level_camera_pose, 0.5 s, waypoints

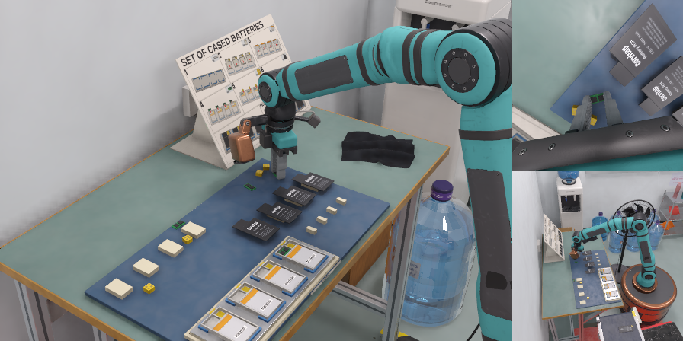R 57 836 1341, 0 100 0, 37 0 -93, 22. Camera 863, 0 53 85, 100 0 0
R514709585500600500537500407022

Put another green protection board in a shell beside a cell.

R512699568500600500518500402018
